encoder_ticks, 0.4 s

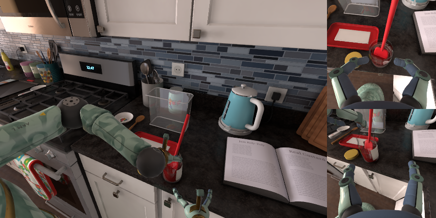R joints -19 27 21 139 54 -52 75, 348 -220 1035, 86 36 -35, 39 -92 0, 83, tips 0 -50 96, 0 49 97. L joints 97 -5 -104 95 -137 91 19, 423 -117 1062, 78 6 -62, 6 -100 -1, 36, tips 0 24 85, 0 -23 85. Torso joints 454. Camera 64 -265 1465, 78 37 -51, 43 -90 0
1834,2360,2285,3627,2662,1459,2900,83,0,-50,96,0,49,97,3149,1991,866,3133,492,3086,2265,36,0,24,85,0,-23,85,454

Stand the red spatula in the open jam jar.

1835,2360,2284,3626,2661,1459,2900,83,0,-50,96,0,49,97,3171,1972,900,3236,529,3189,2328,37,0,24,85,0,-24,84,453
